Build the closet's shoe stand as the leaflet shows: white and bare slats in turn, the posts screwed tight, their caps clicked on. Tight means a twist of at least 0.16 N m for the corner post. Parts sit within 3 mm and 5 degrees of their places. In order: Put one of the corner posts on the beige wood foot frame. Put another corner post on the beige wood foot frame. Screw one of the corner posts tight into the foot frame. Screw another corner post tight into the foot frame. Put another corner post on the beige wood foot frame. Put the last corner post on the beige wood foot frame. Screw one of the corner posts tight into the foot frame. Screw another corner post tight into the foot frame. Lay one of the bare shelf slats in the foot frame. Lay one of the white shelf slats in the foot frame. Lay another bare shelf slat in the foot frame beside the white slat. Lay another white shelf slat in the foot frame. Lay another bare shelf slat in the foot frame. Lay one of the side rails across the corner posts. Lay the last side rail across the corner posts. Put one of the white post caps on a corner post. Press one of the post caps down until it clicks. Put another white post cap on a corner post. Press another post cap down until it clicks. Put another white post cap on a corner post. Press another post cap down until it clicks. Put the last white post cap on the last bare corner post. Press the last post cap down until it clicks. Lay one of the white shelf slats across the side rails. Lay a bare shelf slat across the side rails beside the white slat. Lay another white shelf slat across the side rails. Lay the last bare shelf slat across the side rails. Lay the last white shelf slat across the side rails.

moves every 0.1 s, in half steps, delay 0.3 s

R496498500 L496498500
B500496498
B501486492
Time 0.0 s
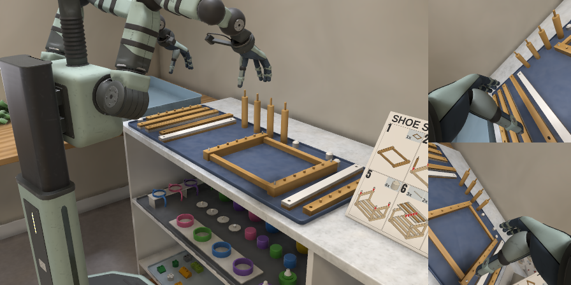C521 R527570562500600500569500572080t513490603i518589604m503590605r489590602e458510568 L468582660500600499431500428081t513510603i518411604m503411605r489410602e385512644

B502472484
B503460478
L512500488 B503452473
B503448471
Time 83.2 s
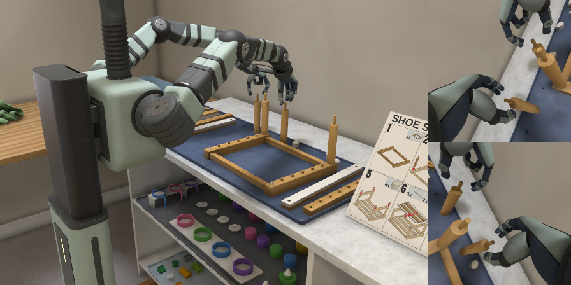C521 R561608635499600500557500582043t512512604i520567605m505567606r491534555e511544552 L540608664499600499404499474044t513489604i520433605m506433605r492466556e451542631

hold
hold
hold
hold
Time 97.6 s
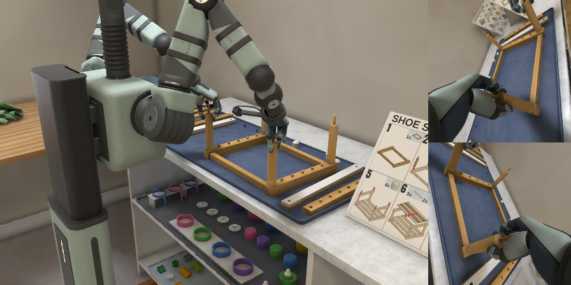C521 R541611536500600500540500592022t513522604i521557606m505556605r491536547e496511519 L494610603500600500400500505022t512478605i520444606m505443605r492466555e418524633

R497500501500408500500i500503500m500503500 L501498498502594501500r500500497
R498500499500398500500i500503500r500500501 L502498501500604500500
R501498498500396500500r500499504 L503498499500606500500r500500498
R498498499500396500500i499501499m500501500r500498505 L503498499500606500500r500500498
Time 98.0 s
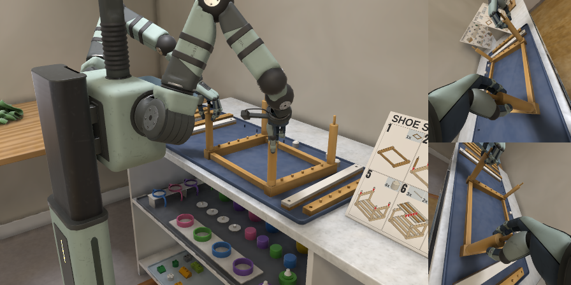C521 R540611536500600500497500600026t513520604i521558606m505558605r491536547e506514514 L494611603500600501412499547020t513477604i520445605m505444605r492466553e416532640

R497500498499396502500r500498505e541532512 L503498499500606500500
R496500500499396502500i499500500r500499504e533528510 L501498498500606500500t499487496m500504499r500500498
R497498501500398500500r500500503 L501500498502606501500
R498498499500398500500e505520540 L499500497502606501500r500499498
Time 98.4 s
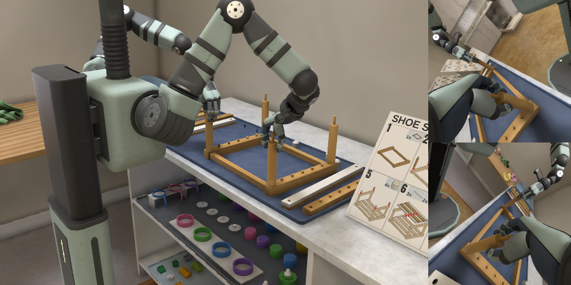C521 R540611536500600500420500560029t513519604i520561605m505560605r492534552e516520516 L495611603500600500482500598020t514477604i521445605m505445604r492466551e429532637

R496498500500402500500 L499498497502602501500
R496498500500420500500r500500501e478514561 L499498497502582501500
R496498500500442500500t500501500i500498500m500498500e476508549 L499500497501560498500t499491498i499506499m500504499
R496498500500470500500t500504500i500495500m500495500 L498500499501532498500t500497500i499502500m500501500
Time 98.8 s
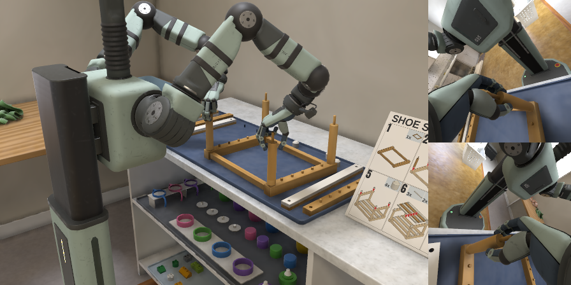C521 R540611537500600500400500496029t513519604i520561605m505560605r491534555e517524524 L495611603500600499550501587020t514476604i521444605m505444605r492466549e448528620

Ri500495500 Lt500501500i500500499m500500499
R498502499498504499500t500504500i500494500m500495500 L500500500502496501500i500499500m500499500
R498502499500512500500t500501500i500499500m500499500 L500500500502488501500t500501500
R498500499500528500500t500506499i500497499m500498499r500500499 L498500499501472498500t500501500i500499500m500499500
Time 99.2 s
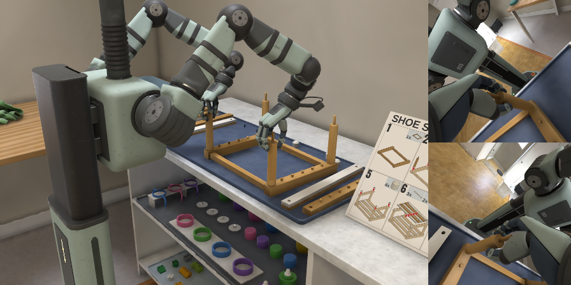C521 R540610537500600500408500460024t513521604i520558605m505557605r492534556e513525531 L495610603500600499578500563021t514477605i521443606m505444605r492465548e453526611

R498500499500546500500t501511497i499495498m500496498r500500497 L498500499501454498500t500503500i500498500m500497500
R498500499500572500500t501511497m500494498 L498498499500426500500i500497500
R498500499501594498500t502512497i499493498m500493498 L497498498500404500500m500499500
R498500499501604498500r500500498 L494498499498396499500t500501500r500501503e414530593
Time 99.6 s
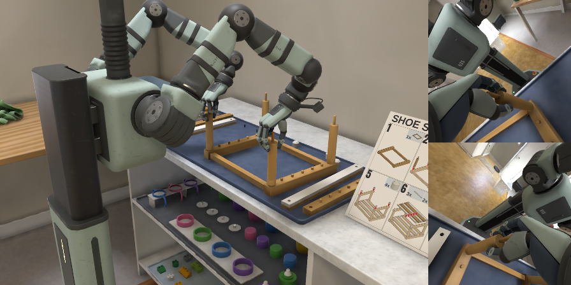C521 R540611537500600500402500480020t512523604i520555605m505556605r491534554e516524525 L495611603500600500563500578025t514479605i521441606m505442605r492465548e450527618

R499500497500604500500r500500498 L496496500499396497500t499501500i499500500r500501505
R499500497500604500500t503511497r500500498 L497496501501396498500m500499500
R499500497500604500500 L498498499500394500500t499501500r500500504
R499500497500602500500r500500498 L497498498498394499500e432510526
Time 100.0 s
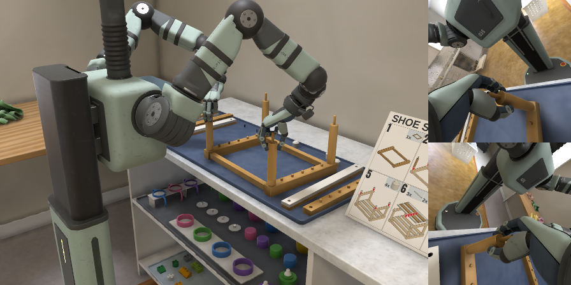C521 R540611536500600500415500552019t512523604i520555605m506555605r492534551e517519509 L495611603500600500493500600029t514481605i521439606m505440605r492466551e432532636

R499500497500602500500 L497498498499396497500r500500502
R500500496499604497500e443474532 L497500498501396498500
R500500496499600497500r500501498e442486589 L498500496500398500500
R500500496500582500500e452500604 L498498499498416499500
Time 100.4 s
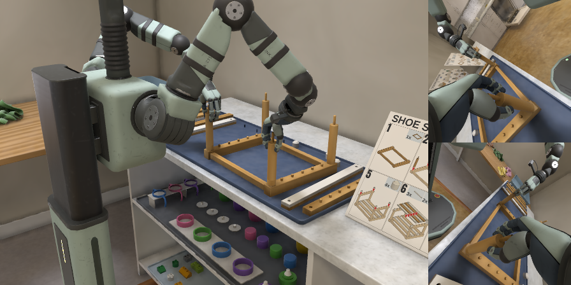C521 R541611536499600500477500597019t513523604i520555605m506555605r492534549e507512501 L494611603500600500423500564030t513481605i520439606m505439605r492466555e416533641

R499500497500558500500t501508498i499494499m500495498e463506576 L501498498499440497500t500498500i500504499m500501500
R499500497500530500500t500503500i500498500m500498500r500499501 L502498497501468498500t500495500i500507499m500505500
Rt499500500i500501500m500501500 L500498496500492500500
R499500497500496500500t500499500 L499500497499504502500t500495500i500505500m500505500
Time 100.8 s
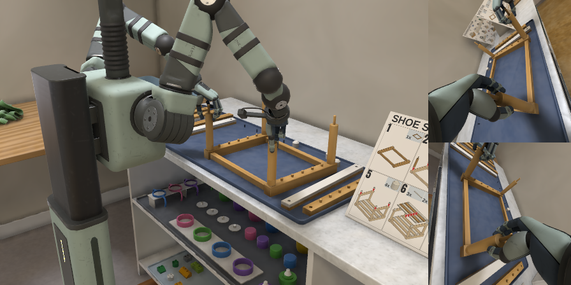C521 R541611536500600500534500594019t513524604i520556605m506555605r492535548e496511518 L494611603500600500401500512030t513481605i520439606m505439605r492466555e418526634

R500500500500488500500i499501500m500501500 L498500499500510500500t500499500i499500500m500501500
R498500499500472500500t500499500m500501500 L498500499500526500500t500494498i499502499m500502499r500500499
R498500499500452500500t500497500i500503500m500503500 L498500499500548500500t501489497i499504499m500504498r500500498
R497500501500428500500 L500500500500574500500t501488497i499506499m500506498r500500497
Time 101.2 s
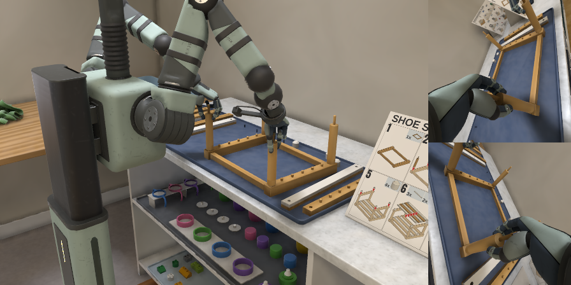C521 R541611536500600500540500592022t513522604i521558606m506557605r492533549e496511518 L494610603500600500400500506022t513478605i520445605m505443605r492466555e418525634

R499500502500406500500t500499500e560524484 L502500501502594501500
R500498500500396500500t500499500m500502500r500500503 L503498499500604500500t500488497i500506498m500506498r500500498
R500500500500396500500m500501500r500500504 L503500499500606500500r500500498
R498500499500398500500t500499500r500500504 L503500499500606500500t498487496r500500498
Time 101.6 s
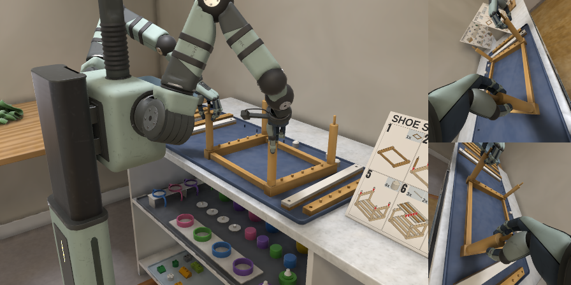C521 R540611536500600500487500599028t513520604i521561606m506559605r492533549e506514513 L494611603500600500417500556020t514477604i519445605m505444605r492466553e416533641

R497500498500396500500i499500500r500500504e541532512 L503498499500606500500
R498500499500396500500 L503498499500606500500r500500498
R498498499500396500500e523524525 L502500497503606499500
R497498498499398502500 L502500497503606499500
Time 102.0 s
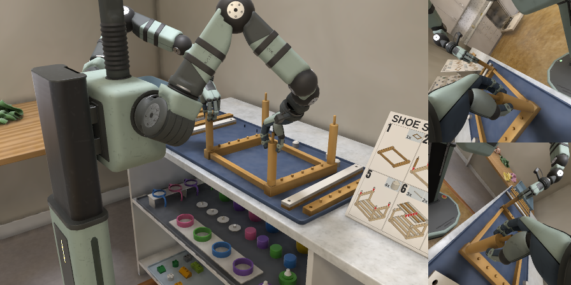C521 R540611536500600500427500568029t513519604i521561606m506560606r492533553e516520515 L494611603500600500472500596019t515477604i520445605m505445605r492466550e429533638

R496498500499400502500e490518557 L502500497502604501500t497488497r500499498
R496498500500418500500 L502500497502584501500
R496498500500442500500t500501501i500497500m500498500 L501500498500560500500t498491498i499505499m500504499r500499499
R496500500500470500500t500504501i500494500m500494500e485504526 L499500497500532500500t499497500i500502500m500502500r500501501
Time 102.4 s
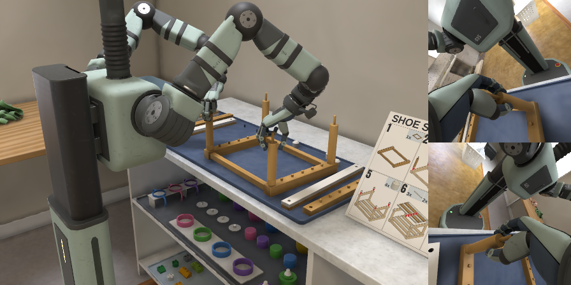C521 R540611537500600500400500496029t513519604i520561606m506560606r492533555e517525524 L495611603500600500549500587019t515476604i521445605m505444605r492466549e448528621

R498500499t500505500i500494500 Lt500501500i499500500m500500499
R499498497500504500500t500506500i500495500m500495500 L500500496503496499500i500499500m500500499
R499500497500512500500t500506498i500497499m500498499 L501500498503490499500t500501500m500499500
R498500499501528498500t501510497i499495498m499497498r500501498 L500500500500474500500i500499499m500499500
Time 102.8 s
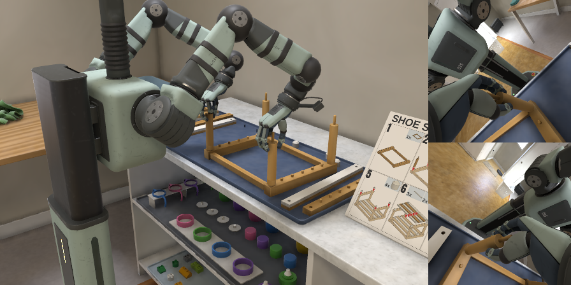C521 R540611537500600500408500460022t513521605i520557606m506556606r492533555e513525531 L495610603500600499578501563021t515477605i521444605m505443605r492466548e453526611

R498500499501548498500t502514496i499493498m499495497r500500497 L498500499500452500500t500503499i500498499m500497500
R499500497500572500500 L497498498501426498500
R499500497500592500500t503513497m500494498r500500498 L497498498501406498500t500502500i500498500
R498500496500604500500t504512497i499492498r500500498 L496498500498396499500t499501500i500499500r500500502
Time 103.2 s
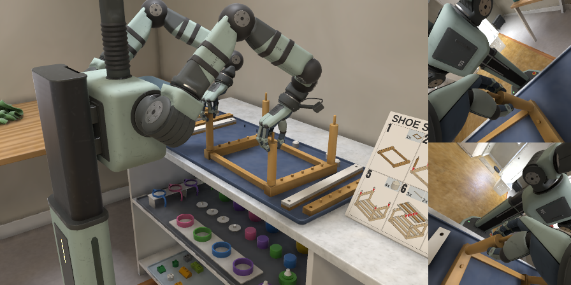C521 R540611537500600500402500481020t511523604i520556605m505555605r491534553e516524525 L495611603500600500563500578025t515479605i521441605m505442605r492466548e450528618

R498500496500606500500r500500498 L496496500498394499500t499501500r500500504
R499500497500604500500 L497496498500396500500i499500500r500500505
R499500497500604500500r500501498 L497498498500396500500t499501500r500500504e421516540
R498500496500606500500 L497498498501394498500i499500501r500500503
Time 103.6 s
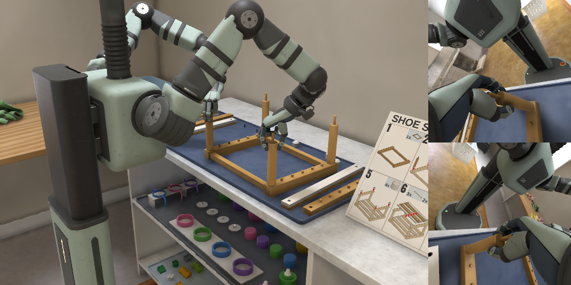C521 R540611537500600500410500543019t511524604i520556606m505555605r492534551e517519508 L495611603500600500503500600029t514481604i521440605m505440605r492466550e432532636

R498500496500606500500e448470491 L498498499499394497500
R499500495498604499500r500501498e443476543 L497498498498394499500
R499500497498600499500e443486594 L497500498500398500500
R499500497499582497500e451500605 L498500499501416498500
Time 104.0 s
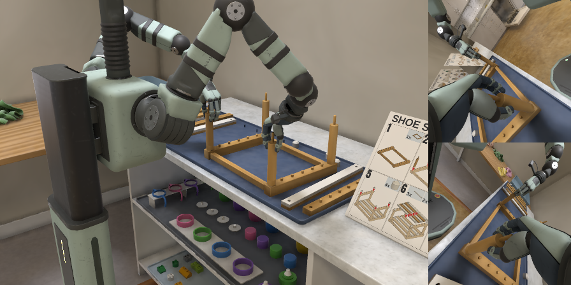C521 R541611536499600500468500595019t512524604i520556606m505555605r491535549e507512501 L495611603500600501430499572029t513482604i520440605m505440605r492467555e416533641

R499500497501560498500e462506577 L501498498499440497500
R499500497500532500500 L501498498499468497500
R499500497500510500500t503508498i499493498m500497499r500501500 L499498497500490500500
hold
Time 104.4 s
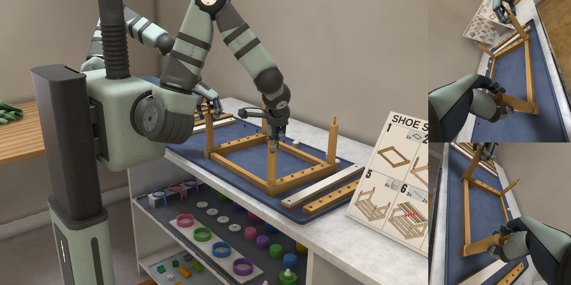C521 R541611536500600500534500594019t512524604i520556606m505555605r491535547e496511519 L494611603500600500401500512029t513482604i520440606m505440605r492467555e418525634

hold
hold
hold
hold
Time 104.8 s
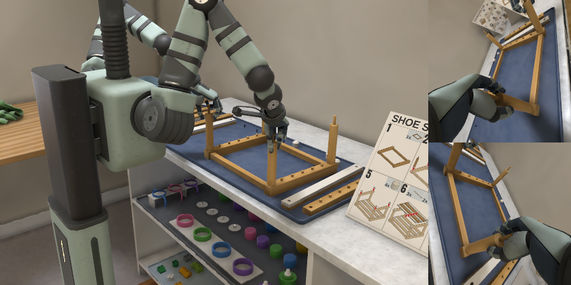C521 R541611536500600500542500591020t513523604i521556605m505555605r491536547e495511521 L494611603500600500400500503029t513482604i520440606m505440605r492467555e418524633

L498500496
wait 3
Rt501504499i499497499m500498499 L499500502t499498501i500504500m500503501
R497500498500498500500t500501500i500499500m500499500 L499502502500502500500t499496501i500506500m500504501
R496500500500494500500t500499500i500501500m500501500 L497500501500504500500t500495500i500506500m500505500
R497500501500490500500m500501500 L497500501500510500500t500494500i500504500
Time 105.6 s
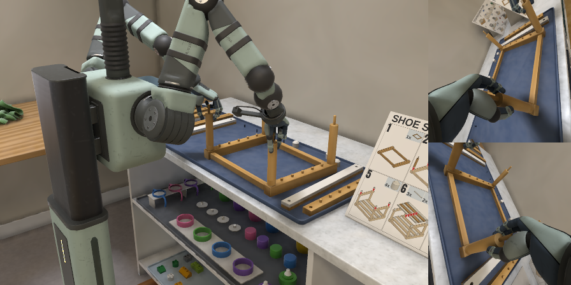C521 R541611536500600500542500591020t513523604i521556605m505555605r491536547e495511520 L494611602500600500400500503029t513482604i520440606m505440605r492467555e418524633

R498500499500474500500t500499500i500501500m500501500 L498500499500526500500t500496499i500503499
R498500499500454500500t500499500i500501500m500502500 L498498499500548500500t500492497i499505498m500505498r500499498
R497500501500428500500t500497500i500504500m500504500 L500498500502574501500t501488496i499507497m500507497r500500497
R497498501500406500500i500503500e561524482 L502498501502594501500i499506498
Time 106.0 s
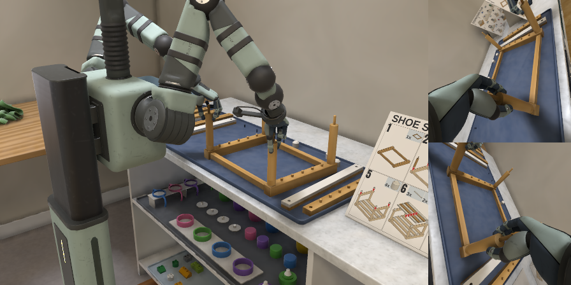C521 R541611536500600500532500595023t513521605i521558606m505556605r491536547e498511519 L494611603500600500401500513021t513478605i520445606m505443606r492467555e417527636

R500498500500398500500r500499502 L502498501500604500500t500488497i499506499r500500498
R500500500500396500500i499500500r500498505 L503498499500606500500r500500498
R498500499500396500500r500498506 L503498499500606500500r500500498
R498498499500396500500e540532507 L503498499500606500500i499506498r500500498
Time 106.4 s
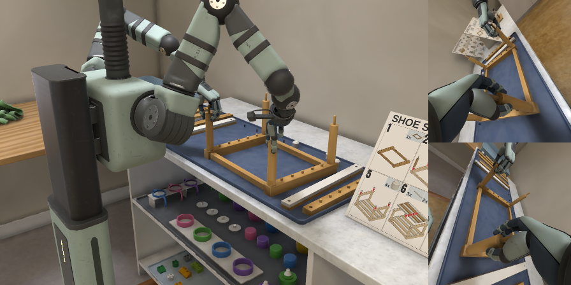C521 R540611536500600500477500597029t513519605i521561606m505560605r491536547e509516515 L494611603499600500423499564020t514477604i520445605m506444605r492466552e418533641

R498498499499398502500r500500503e531526506 L504498498500606500500
R497498498499398502500r500500502 L502498497500606500500t498487496r500499498
R497500498500398500500e508520539 L502498497501606498500
R497498501500400500500 L502498497501602498500
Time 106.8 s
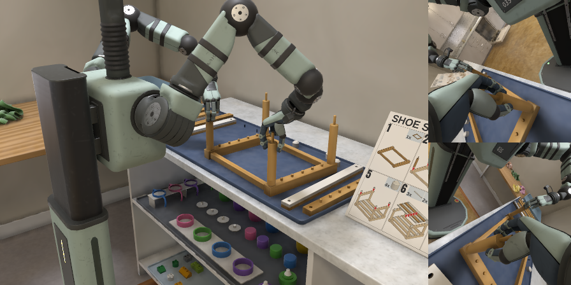C521 R540611537501600500415500552029t513519605i520561606m505560605r492534553e518522516 L495611603499600500492500600020t515477604i520446605m506445605r492466550e434532635

R496496500500418500500r500500501 L502498497502584501500t497488497i499507498r500499499
R496498500500442500500t500502500i500497500m500498500e476506549 L501498498502562501500t498491498i499505499m500504499
R496500500500472500500t500505500i500494500m500495500 L501498498503532499500t499497500i500502500m500502500
Rt500505500i500494500 L499498497t501501500i500499500m500501500r500501501
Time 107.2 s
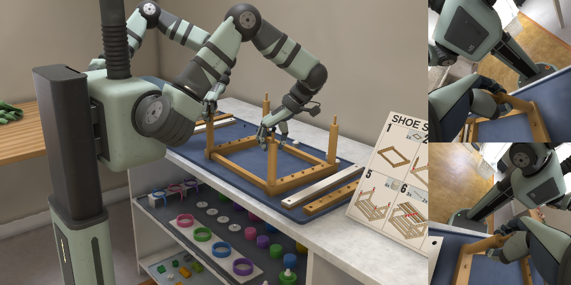C521 R540611537500600500404500473029t513519605i520561606m505560605r492534555e515525529 L495611603500600499568501573019t514476604i520445605m506444605r492465548e451527616

R498500499500504500500t500502500i500494500m500495500 L499498497501496498500m500500499
R498500499500510500500t500503499i500498499m500499500 L499500497500488500500t500501499m500499499
R498500499500526500500t501508498i499496498m500498499r500500498 L498500499500472500500i500499500
R498500499500548500500t501513497i499494498m500497498 L498498499501452498500t500503500i500497500m500497500
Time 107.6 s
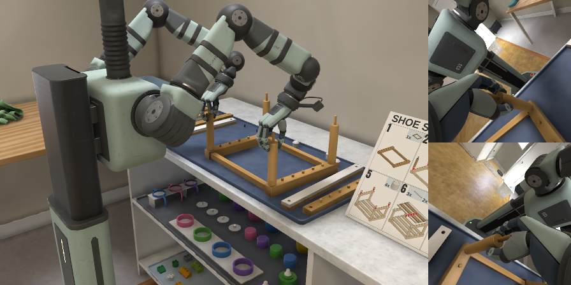C521 R540611537500600500407500462022t513521605i520556606m505555605r492534556e513525531 L495611603500600500577500564023t515478605i520443606m506443605r492465548e453526611

R498500496500574500500t502513497i499493498r500500497 L498498499501426498500
R498500496500594500500t503511498m500497499 L496498500500406500500
R497500498500602500500t504509498r500500498 L493498500500398500500t499501500r500500502
R495500497500604500500t505510497r500500498 L494498499500396500500r500501504
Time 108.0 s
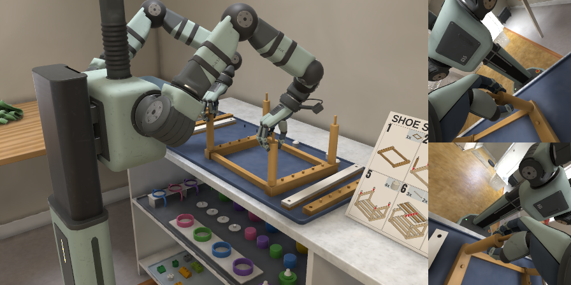C521 R540611537500600500401500488019t511523604i520556605m505554604r492534554e518523520 L496611603500600500557500582026t515480604i520441606m506441605r492466549e446528623

R496502495500606500500t505512497i499493498r500500498 L495498497498394499500t498501500r500501505
R496502495500604500500t505513497m500497499r500500498 L496498500499394497500r500500504e418518543
R496500495500604500500t506513497r500500498 L496498500501396498500r500500503
R495502497500604500500r500501498 L496498500500396500500
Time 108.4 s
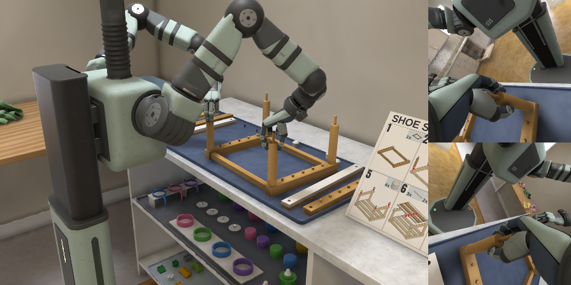C521 R541611537500600500427500568019t510523604i520555605m505554604r492534551e515517506 L495611603500600500473500596029t514481604i520440606m506440605r492466552e427532638

R494502494498604499500r500501498e441474538 L497498498498394499500
R494502494498602499500e440486597 L497498498499398497500
R497500498500584500500e451500608 L496500500501418498500
R496500500500560500500t505509498i499494499r500501499 L497500501501440498500t500499500i500503499m499501500
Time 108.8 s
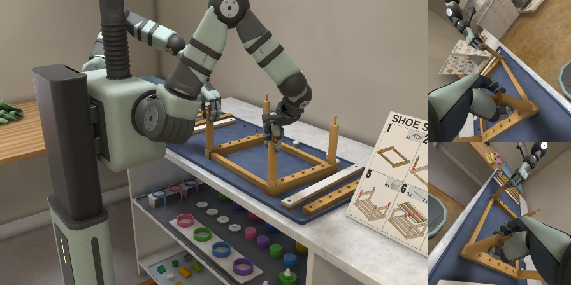C521 R541611536500600500487500599019t510523604i520555605m505554604r492535549e504511504 L494611603499600500418499557029t513482604i520440606m506440605r492466555e415531640

R498500499501530498500t501503500i500498500m500499500r500501500e480504539 L498500499500468500500t500496500i500506500m499500500
Rt499500500i500501500m500501500r500500501 L499498497
R497502501500498500500t499500500m500501500r500499501 L498498499500504500500t500496500i499499500
R497502501498490499500t500500499i500501500m500502500 L497500501500510500500t500496500
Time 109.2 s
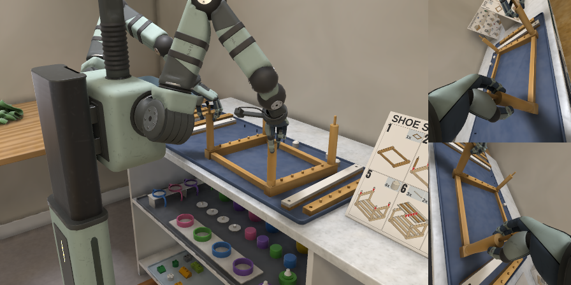C521 R541611536500600500541500591019t512523604i520556605m505554604r491536547e495511519 L494611603500600501400500505029t513481604i520441605m505439605r492466555e418524633

R497500501498472499500t500499500i500501500 L498500499500526500500
R497498501500452500500t500497500i500503500m500503500 L500498500500548500500t500499500i500504500m500501500
R500498500500428500500m500503500 L502498501500574500500t500496499i500506499m500503499r500500499
R500498500500408500500 L502500501500594500500t500492498i499508499m500505499r500500497
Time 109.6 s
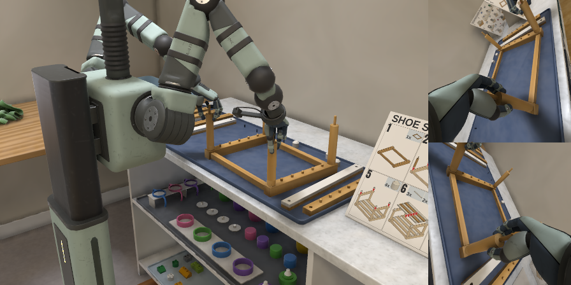C521 R540611536500600500536500593022t511522604i521557605m505556605r492535548e497511519 L494611603500600500400500510024t513476604i520441606m505439605r492466555e417526635

R500500500500398500500t501499500r500499503 L502500501500604500500i499505499
R500500500500396500500m500501500r500499505e558536508 L503498499500606500500t499491497e551516504
R498500499499396502500t502499500i499500500 L504498500500606500500t499490497i500504499r500500498
R498500499499396502500r500500504e541532510 L504500500500606500500t499489496r500500498
